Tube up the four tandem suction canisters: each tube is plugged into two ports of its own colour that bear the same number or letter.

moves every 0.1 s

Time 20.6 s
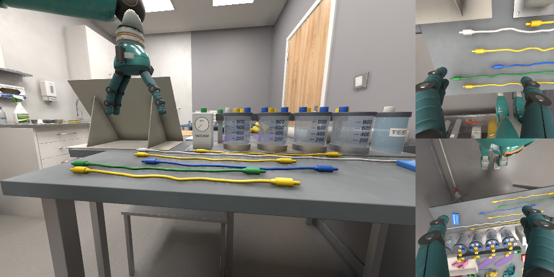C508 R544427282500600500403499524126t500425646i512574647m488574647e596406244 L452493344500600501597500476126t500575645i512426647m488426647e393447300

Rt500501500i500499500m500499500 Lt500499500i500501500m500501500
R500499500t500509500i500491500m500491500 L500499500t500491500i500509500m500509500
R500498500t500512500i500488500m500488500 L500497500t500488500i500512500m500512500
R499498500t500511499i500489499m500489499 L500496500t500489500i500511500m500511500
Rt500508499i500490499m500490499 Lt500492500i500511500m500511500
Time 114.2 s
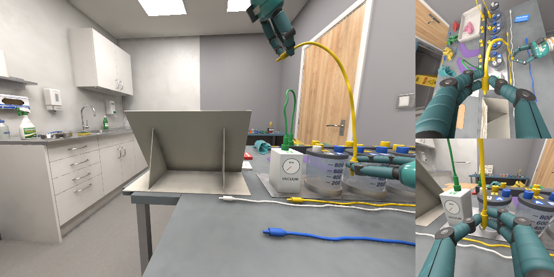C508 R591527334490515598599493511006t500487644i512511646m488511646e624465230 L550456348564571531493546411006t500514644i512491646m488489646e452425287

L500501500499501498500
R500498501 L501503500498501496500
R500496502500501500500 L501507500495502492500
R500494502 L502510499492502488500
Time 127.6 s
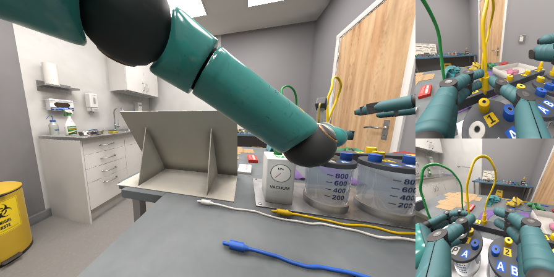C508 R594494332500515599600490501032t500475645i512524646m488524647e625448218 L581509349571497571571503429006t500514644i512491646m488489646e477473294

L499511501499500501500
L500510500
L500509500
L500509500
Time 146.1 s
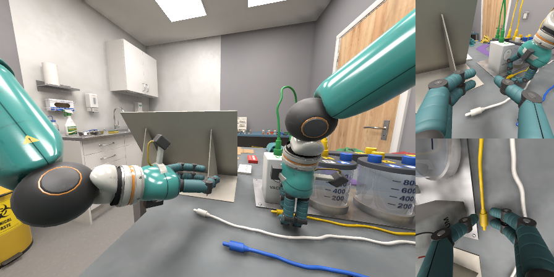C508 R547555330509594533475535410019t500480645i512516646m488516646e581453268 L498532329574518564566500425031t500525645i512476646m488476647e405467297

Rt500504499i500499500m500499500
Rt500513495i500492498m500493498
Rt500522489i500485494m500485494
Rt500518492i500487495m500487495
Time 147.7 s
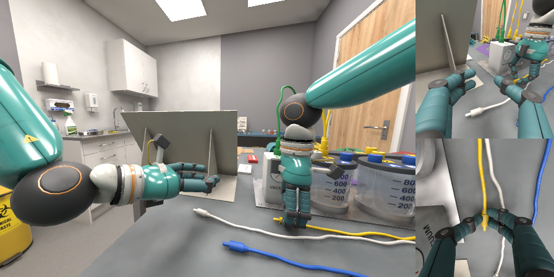C508 R545554324500600500473500404007t500488644i512511645m488512646e583461269 L498532328574518564566500424031t500525645i512476646m488476647e405467297

Rt500497500i500503500m500503500
Rt500496500i500504500m500503500
Ri500503500m500503500
Rt500497500i500503500
Rt500497501i500503501m500502501
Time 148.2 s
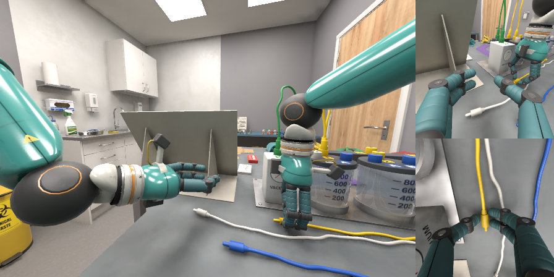C508 R545554324500600500473500404015t500483644i512515645m488516646e583461269 L498532329574518564566500425031t500525645i512476646m488476647e405467297

R499501500i500503501m500502501
R499505500t500498501e496500502
R500509500
R501507500t500499501i500501500m500501500
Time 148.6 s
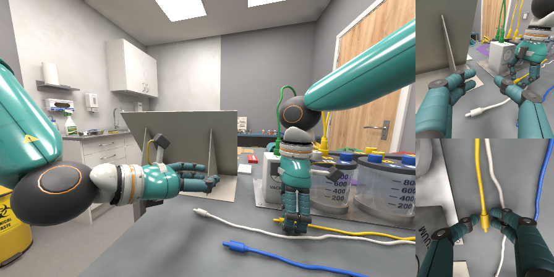C508 R545556324500600501473501404019t500481645i512517646m488517646e582461269 L498532329574518565566500425031t500525645i512476646m488476647e405467297

Rt500503501i500496501m500496501
hold
Rt500504500
Rt500505500i500495500m500495500
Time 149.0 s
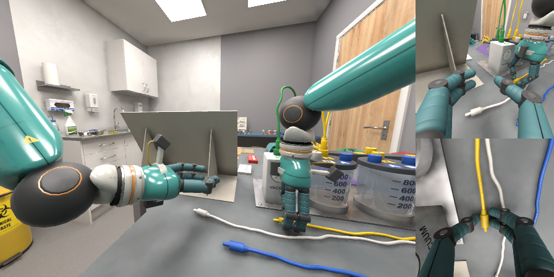C508 R545555324499600501473501404014t500484646i512515647m488515647e582461269 L498532329574518564566500425031t500525645i512476646m488476647e405467297

Rt500505500i500495500m500494500
Rt500499500i500495500m500499500
Rt500501499i500499499m500498499
Rt500512495i500492497m500491497
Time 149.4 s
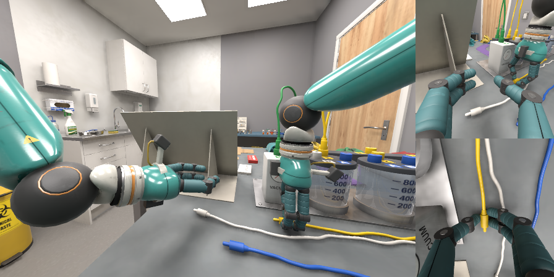C508 R545555324499600501473501404011t500485645i512512646m488513646e582461269 L498532329574518564566500424031t500525645i512476646m488476647e405467297

Rt500523489i500485493m500483493
Rt500529484i500479490m500478490
hold
Rm500478490
Rt500526485
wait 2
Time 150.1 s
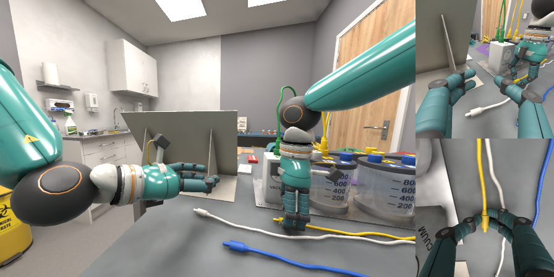C508 R545556324499600501473500404007t500488644i512511646m488512646e582462269 L498532329574518564566500425031t500525645i512476646m488476647e405467297

R501502500 L502500500t500504500i500496500m500496500
R501498500 L505501499500501500500
R501489500 L509501497500502500500t500503500
R500479500 L512501494500503500500
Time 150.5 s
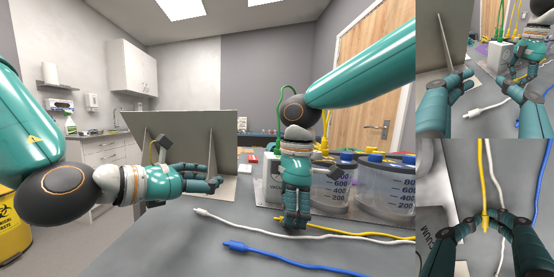C508 R545553324500600500473500404007t500488644i512511646m488513646e583460268 L500532328575518563564500424038t500528645i512473646m488473647e406467297

R500472499 L516502491500504500500
R501468500499500500500e501481495 L519504490500504500500
R504463500499503500500e503477492 L522505490500504500500
R509460499500507501500e508477489 L523505489500505499500
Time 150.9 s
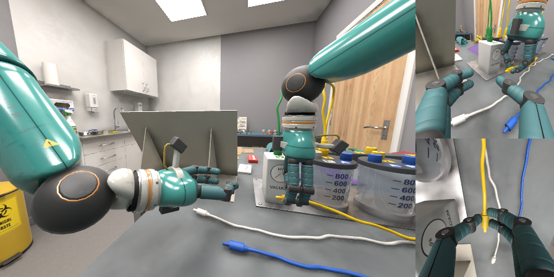C508 R546539323500600500471500404007t500488644i512511646m488512646e584452266 L509533324579518559560500420039t500529645i512472646m488473647e412469300

R519457498501515502500e517476482 L523503489500505499500
R529456497502523504500e524476477 L521503489500504500500
R534459495502527506500e528478473 L518504491500504500500
R536462496502530507500e528482471 L516503492500504500500
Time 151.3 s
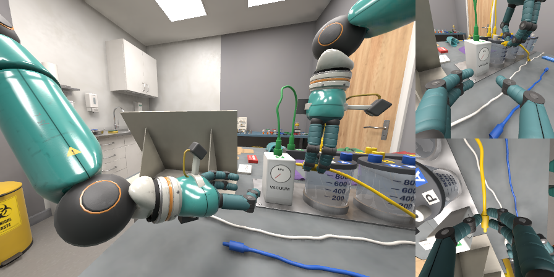C508 R557520322494600504444500417007t500488644i512511646m488512646e594441256 L518535319583517553554500416039t500529645i512472646m488473647e419472302

R537465497502531507500e525485471 L514502493500503500500
R536468497502531508500e523488472 L513501494500503500500
R536472498502531508500e520491474 L512503494
R537474499501532508500e517493476 L512503494500502500500
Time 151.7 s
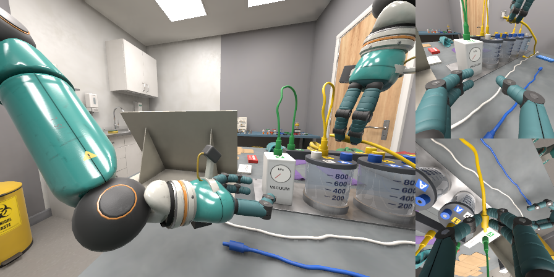C508 R573506321486598512412493452007t500488644i512511646m488512646e604436244 L524535316585517550551500414039t500529645i512472646m488473647e424473303

R537473500501532508500e514493478 L512502495500503500500
R536477501500532508500e512496481 L512503494500503500500
R535478501500532509500e511497482 L511502494500502500500
R534478501500532509500e509497484 L511501495500502500500
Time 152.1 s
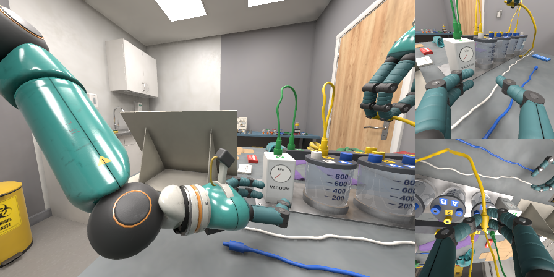C508 R588494321481596522402481499007t500488644i512511646m488513646e610434235 L529536313587517547548500412039t500529645i512472646m488473647e428474304

R533480500499532509500e507497485 L512501495500503500500
R530482499498532510500e505497489 L513502494500503500500
R527484498498531511500e506499489 L513503493500503500500
R524484497497531511500e506501490 L513502494500503500500
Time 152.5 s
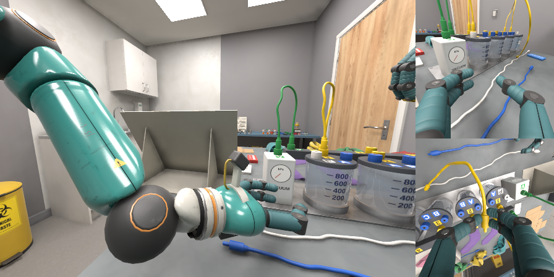C508 R602486321479593530417467544007t500488644i512511646m488513646e613432229 L535537311589517543544500410039t500529645i512472646m488473647e432476304

R522486495496531511500e507503490 L514502493500503499500
R518486495495530512500e505502492 L515502492500503499500
R516484494494528512500e501498495 L518504491500504500500
R514476495495526511500e498493496 L522502490500505500500
